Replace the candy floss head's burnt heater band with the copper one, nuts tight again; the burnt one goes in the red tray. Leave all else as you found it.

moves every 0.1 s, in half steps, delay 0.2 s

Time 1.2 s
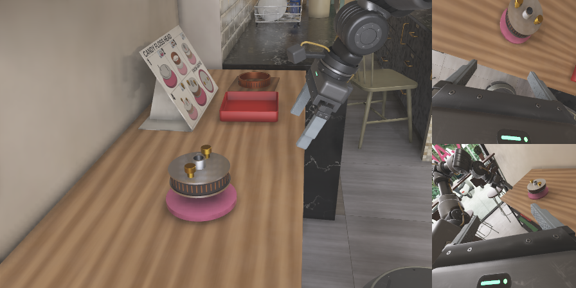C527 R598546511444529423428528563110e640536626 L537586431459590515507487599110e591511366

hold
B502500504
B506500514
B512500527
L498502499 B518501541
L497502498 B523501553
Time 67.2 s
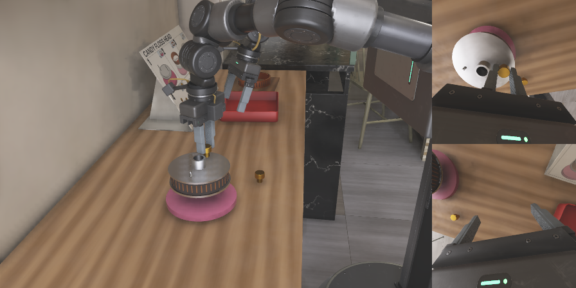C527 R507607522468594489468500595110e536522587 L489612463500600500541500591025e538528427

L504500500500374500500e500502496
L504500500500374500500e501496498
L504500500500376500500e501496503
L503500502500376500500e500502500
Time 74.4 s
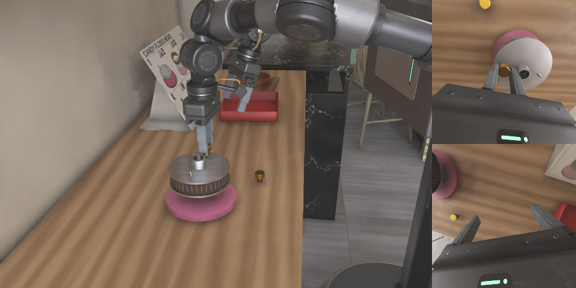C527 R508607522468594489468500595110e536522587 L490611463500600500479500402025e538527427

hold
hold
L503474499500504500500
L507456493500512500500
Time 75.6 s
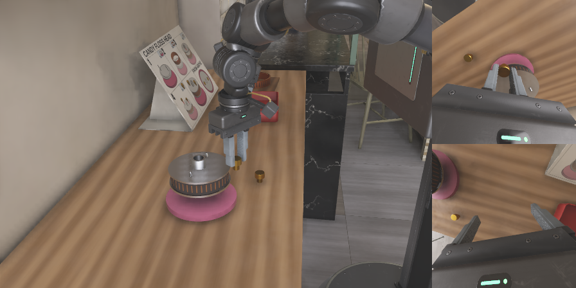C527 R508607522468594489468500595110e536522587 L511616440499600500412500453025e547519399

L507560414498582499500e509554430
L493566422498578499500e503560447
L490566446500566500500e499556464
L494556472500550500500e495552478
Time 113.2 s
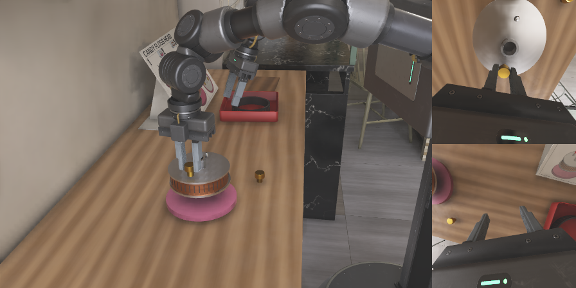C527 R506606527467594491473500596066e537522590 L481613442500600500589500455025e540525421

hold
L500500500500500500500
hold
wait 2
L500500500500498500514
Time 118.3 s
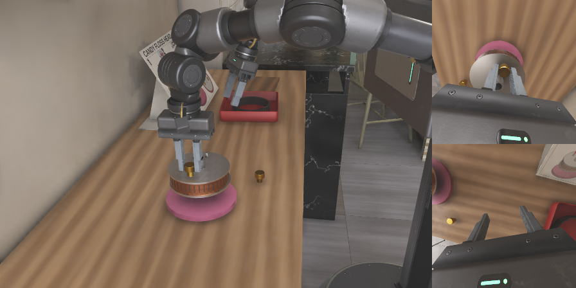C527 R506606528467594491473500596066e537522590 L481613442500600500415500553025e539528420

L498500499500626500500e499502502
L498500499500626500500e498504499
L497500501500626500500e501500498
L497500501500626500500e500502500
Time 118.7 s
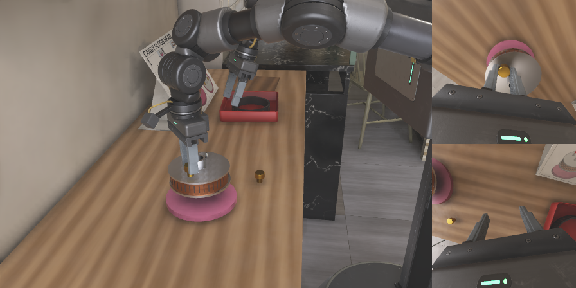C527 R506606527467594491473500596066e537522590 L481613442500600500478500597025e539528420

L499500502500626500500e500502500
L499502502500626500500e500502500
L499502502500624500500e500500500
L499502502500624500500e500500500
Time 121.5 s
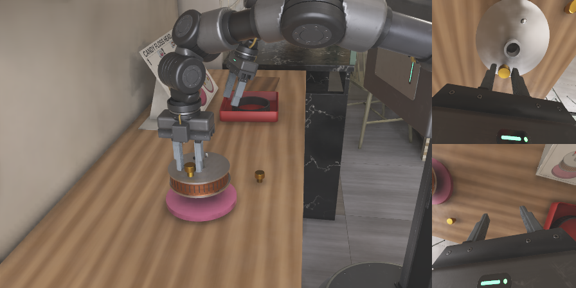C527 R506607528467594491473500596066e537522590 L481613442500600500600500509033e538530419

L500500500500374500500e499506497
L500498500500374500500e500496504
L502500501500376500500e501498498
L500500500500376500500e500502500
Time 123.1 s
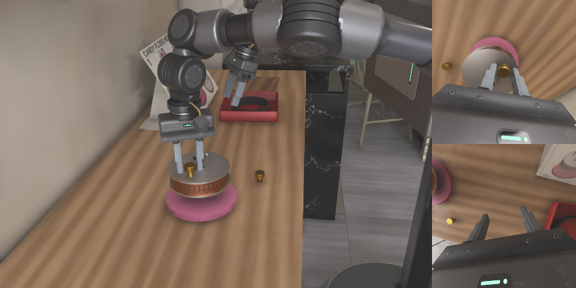C527 R506607527467594491473500596066e537522590 L481613442500600500409500459033e537532418

L500498500500376500500e499504497
L500500500500376500500e499506497
L500500500500386500467
L500500500500428500500
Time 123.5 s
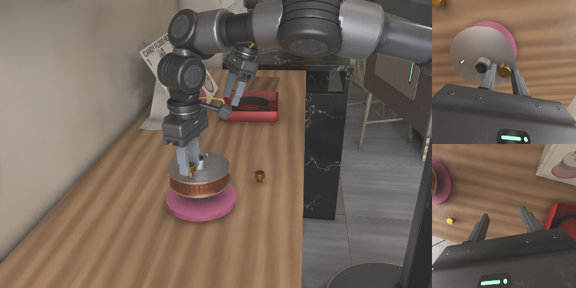C527 R506607527467594491473500596066e537522590 L481613442500600500486500401033e537532418

L502500501500474500500
L502500501500496500500
L502500501500512500500
L502500501500556500500
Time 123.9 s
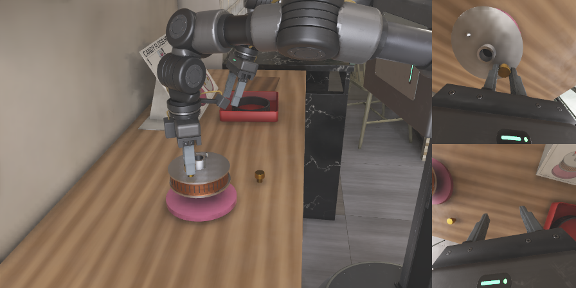C527 R506607527467594491473500596066e537522590 L481613442500600500519500402025e537533418

L502500501500600500500e506476506
L502500501500622500500
L502500501500624500500
L500500500500626500500e502490504
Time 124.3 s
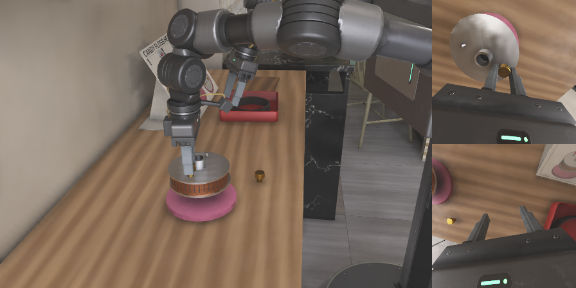C527 R506607527467594491473500596066e537522590 L481613442500600500471500404025e538530419

L500500500500626500500e501498503
L500500500500624500500e500502500
L500500500500626500500
L500500500500626500500e500500500
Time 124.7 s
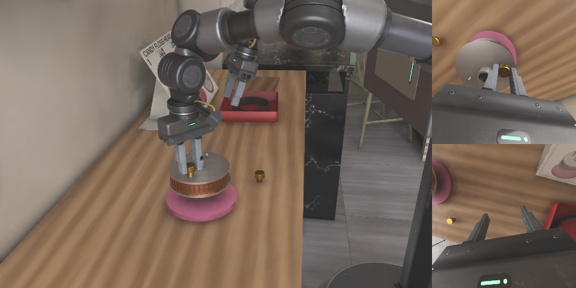C527 R506607527467594491473500596066e537522590 L481613442500600500404500473025e538528419

L500500500500626500500e498504499
L500500500500624500500e499502502
L498500499500626500500e502498501
L498500499500626500500e501502498
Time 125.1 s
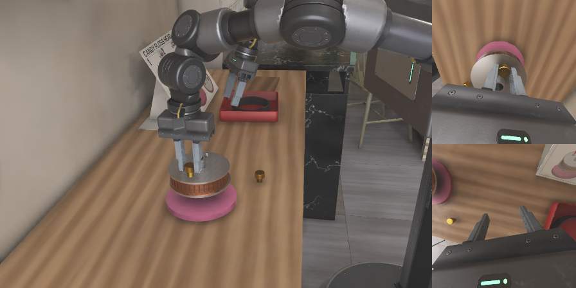C527 R506606527467594491473500596066e537522590 L481613442500600500419500558025e538528419

L498500499500624500500e500500500
L498500499500626500500e502496501
L497502501500626500500e503498499
L497502501500624500500e500504500
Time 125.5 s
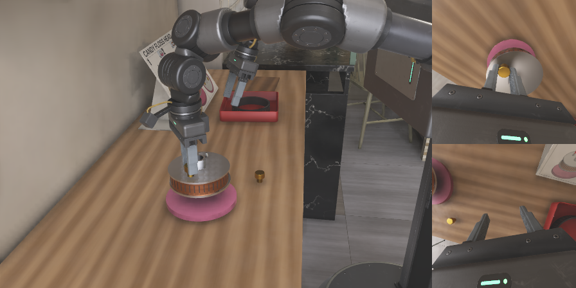C527 R506606527467594491473500596066e537522590 L481613442500600500484500599025e539528420

L497502501500624500500e500506496
L499502502502626501500e499500497
L499502502500626500500e500500500
L499502502500628500500e499502502
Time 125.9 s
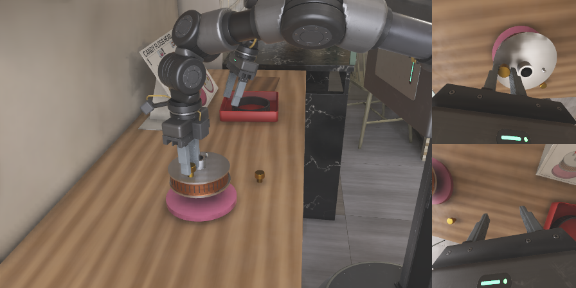C527 R506606527467594491473500596066e537522590 L481613442500600500575500566025e539528419

L499502502500626500500e499504497
L499502502500626500500
L499502502500616500500
L501502503500572500500
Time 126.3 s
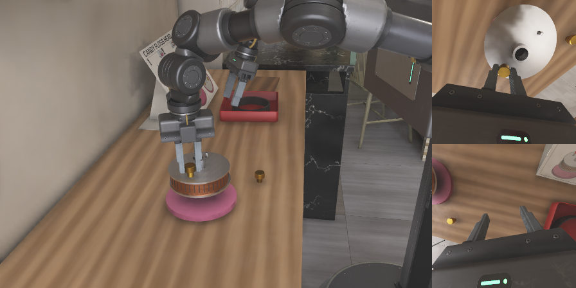C527 R506606527467594491473500596066e537522590 L481613442500600500600500494025e539527420

hold
hold
hold
L500500500500500500500
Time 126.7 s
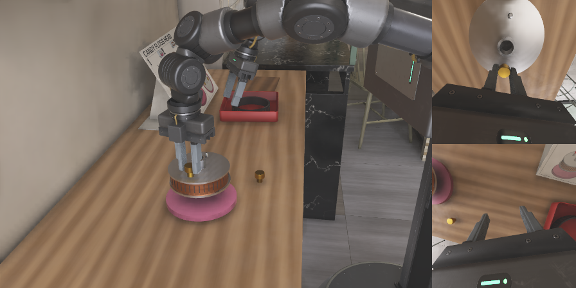C527 R506607527467594491473500596066e537522590 L481613442500600500588500452025e539525420

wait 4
L502500501500500500514
L502500501500500500508
hold
hold
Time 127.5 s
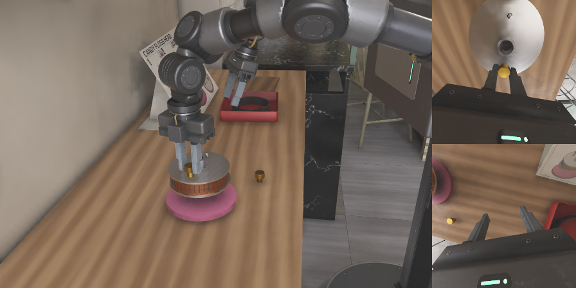C527 R506607527467594491473500596066e537522590 L481613442500600500588500452025e539525420

hold
L498500499
L498500499500476500500
L499500502500430500500
L502500501500392500500
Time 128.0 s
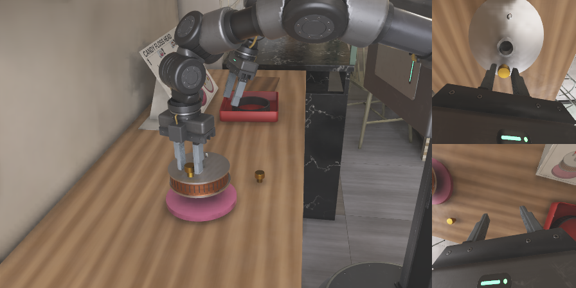C527 R506607527467594491473500596066e537522590 L481613442500600500588500453033e539526420

L502500501500376500500
L500500500500374500500
L498500499500374500500e496518495
L501500498500374500500e499508494
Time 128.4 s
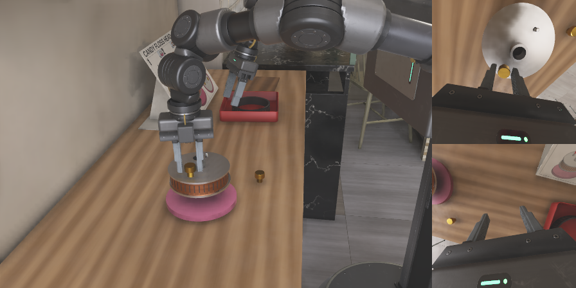C527 R506607527467594491473500596066e537522590 L481613442500600500593500537033e538531419

L502500501500374500500e501498498
L502500501500376500500e500498500
L500500500500376500500e500500500
L500500500500376500500e500502500
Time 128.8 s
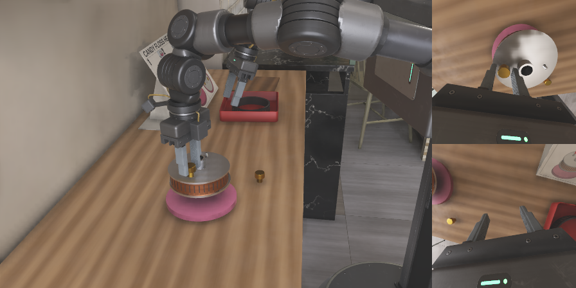C527 R506607527467594491473500596066e537522590 L481613442500600500539500592033e537532419

L500500500500374500500e500502500
L500498500500376500500e500500500
L500498500500374500500e500498500
L500500500500374500500e500498500
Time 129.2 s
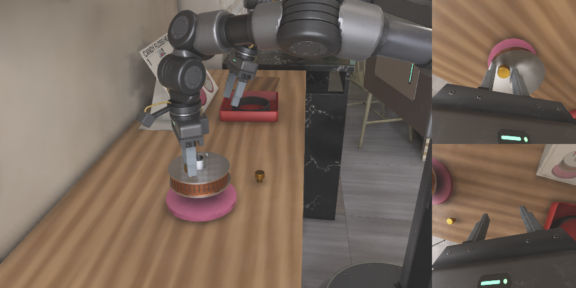C527 R506607527467594491473500596066e537522590 L481613442500600500443500582033e537532418

L500500500500376500500e500500500
L500500500500374500500e500500500
L500500500500372500500e500500500
L501500498500374500500e499500502
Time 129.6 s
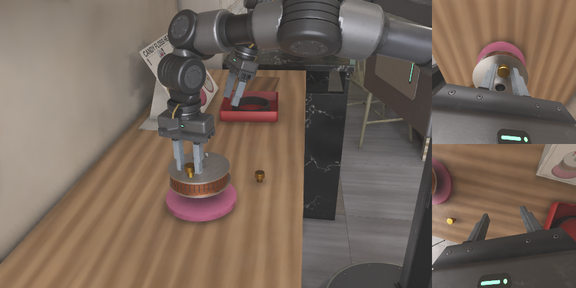C527 R506607527467594491473500596066e537522590 L481613442500600500400500507033e537532418

L503500499500374500500e499500502
L500500500500374500500e499502502
L500498500500376500500e499500502
L500500500501374498500e501502498
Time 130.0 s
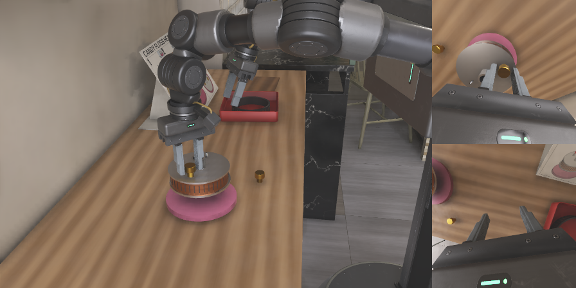C527 R506607527467594491473500596066e537522590 L481613442500600500425500434033e537532418

L502500501501374498500e501502498
L500500500500398500467
L500500500500444500500
L500500500500482500500
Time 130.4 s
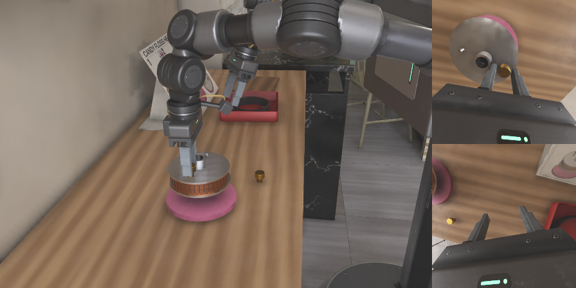C527 R506607527467594491473500596066e537522590 L481613442500600500503500400033e537533418

hold
hold
hold
L502500501500524500500
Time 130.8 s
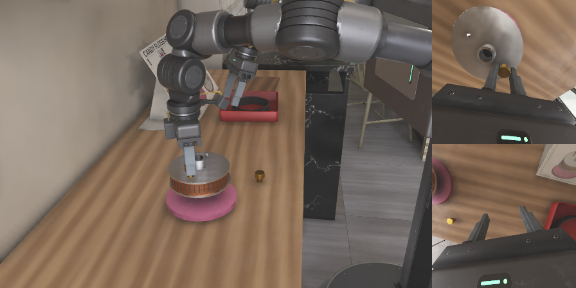C527 R506607527467594491473500596066e537522590 L481613442500600500519500402024e537533418

L500500500500570500500e508476503
L500500500500608500500
L500500500500624500500
L500500500500626500500e505486503
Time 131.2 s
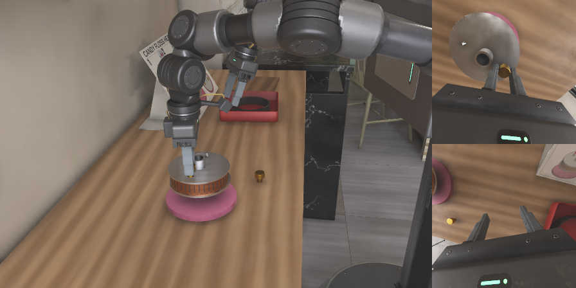C527 R506606527467594491473500596066e537522590 L481613442500600500477500403024e538530419

L500500500500626500500e501498498
L500500500500628500500e499504497
L500500500500626500500e501500498
L500500500500626500500e501500498
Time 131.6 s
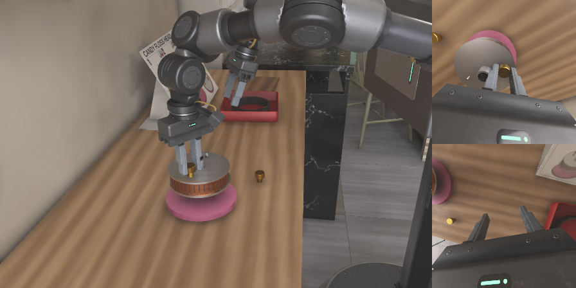C527 R506606527467594491473500596066e537522590 L481613442500600500409500458024e538528420

L500500500500626500500e499504497
L500500500500626500500
L500500500500624500500e501498498
L500500500500624500500e499502497
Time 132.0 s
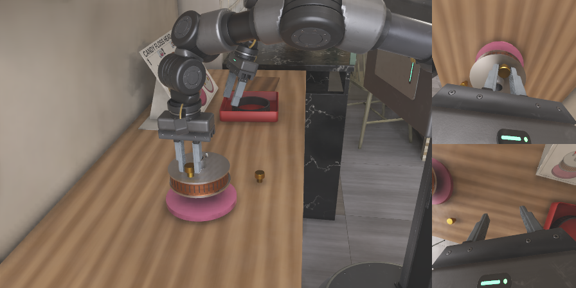C527 R506607527467594491473500596066e537522590 L481613442500600500411500546024e538528420

L500500500500626500500e499504497
L500500500500626500500
L500500500500626500500e500500500
L499500502500626500500e498504499
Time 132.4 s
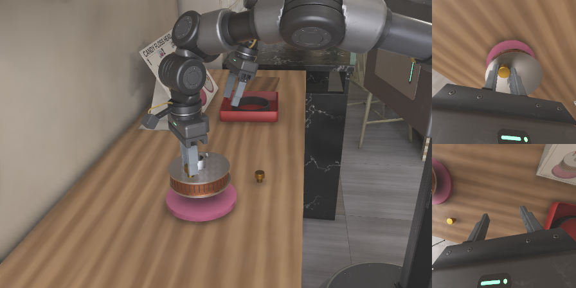C527 R506607527467594491473500596066e537522590 L481613442500600500480500598024e539528419

L499500502500626500500e499502502
L499500502500628500500e501498503
L499500502500626500500e498506499
L499500502500624500500e498504499
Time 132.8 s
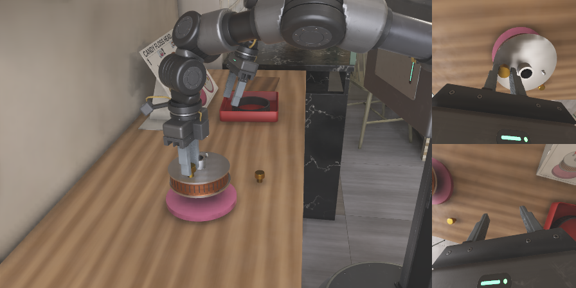C527 R506607527467594491473500596066e537522590 L481613442500600500565500576024e539528419

L499500502500626500500e499502502
L499500502500628500500
L499500502500628500500
L499500502500604500500
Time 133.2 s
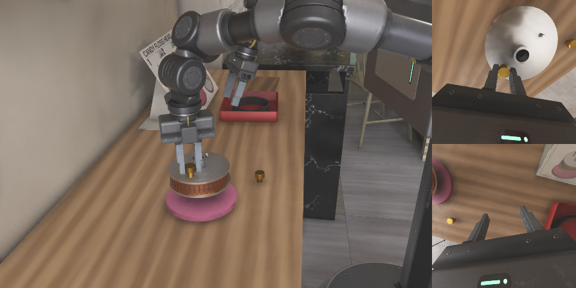C527 R506607527467594491473500596066e537522590 L481614442500600500600500498024e539528419

L499500502500558500500
hold
hold
hold
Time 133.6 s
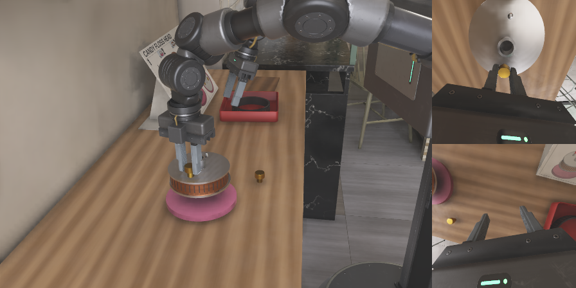C527 R506607527467594491473500596066e537522590 L481614442500600500588500452024e540525421

L501500503500498500514
L501500503500498500509
hold
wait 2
L499500497
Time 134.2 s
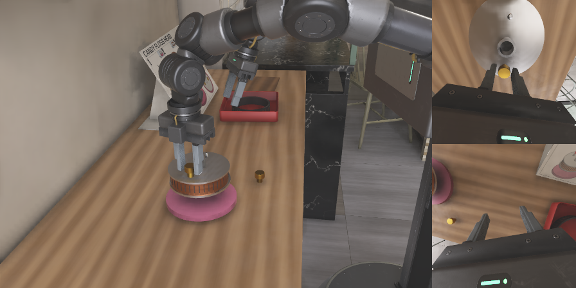C527 R506607527467594491473500596066e537522590 L481614442500600500588500452033e539525421

L499500497500478500500
L501500498500434500500
L500500500500398500500
L500500500500384500500
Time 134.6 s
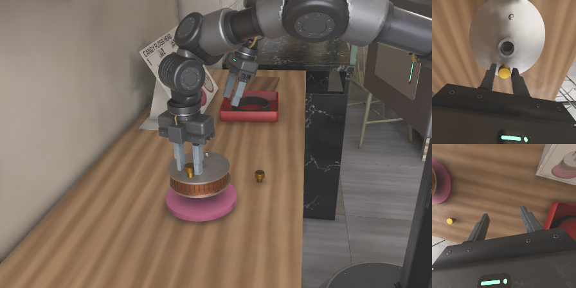C527 R506607527467594491473500596066e537522590 L481614442500600500593500462033e539526420

L500500500500384500500
L501500498500382500500
L500500500500382500500
L502500501500380500500e497508501
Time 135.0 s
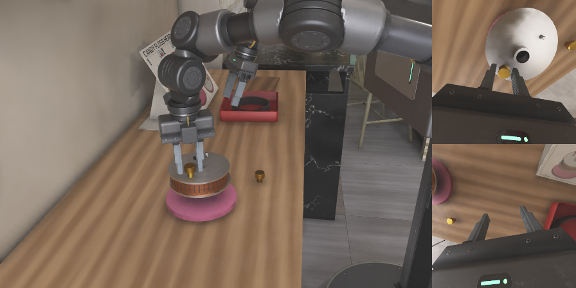C527 R506607527467594491473500596066e537522590 L481614442500600500591500542033e538531418

L502500501500382500500e501496503
L502498501500384500500e501494503
L500498500500382500500e500500500
L500500500500382500500e499500502
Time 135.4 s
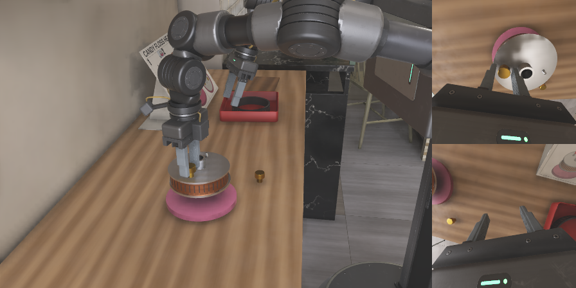C527 R506607527467594491473500596066e537522590 L481614442500600500529500596033e537532418

L500502500500382500500e500500500
L500500500500382500500e502496501
L500500500500380500500e502498501
L500498500500380500500e500502500
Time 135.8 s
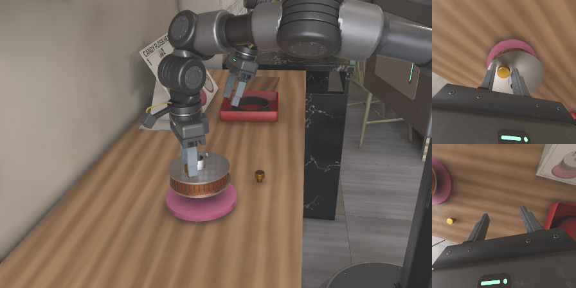C527 R506607527467594491473500596066e537522590 L481614442500600500439500579033e537532418

L500498500500382500500e500502500
L501500498500380500500e500500500
L501502498501382498500e500500500
L500500500500384500500e501500498
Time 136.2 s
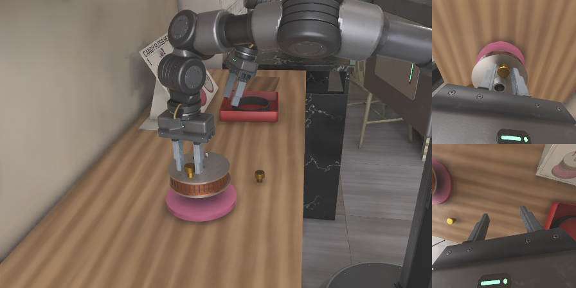C527 R506607527467594491473500596066e537522590 L481614442500600500400500505033e537532418

L500498500500382500500e500502500
L502500501500380500500e500502500
L500500500500382500500e500500500
L500500500500382500500e501498498
